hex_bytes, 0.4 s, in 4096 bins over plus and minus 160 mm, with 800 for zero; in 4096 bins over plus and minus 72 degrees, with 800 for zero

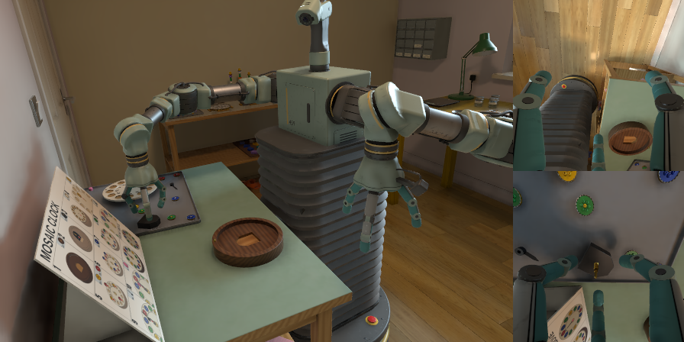R -361 511 960, 0 100 0, 98 -1 -18, 70, tips 0 -43 147, 37 21 147, -37 21 147. L 217 400 635, 0 100 0, -50 0 -87, 142, tips 0 82 147, 71 -41 147, -71 -41 147. Base. Camera 1368, -2 39 92, 100 6 0

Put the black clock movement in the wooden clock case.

8078058D2800800800817800800800800800800800800800800800800800800800000800800800800800800800800800800800800
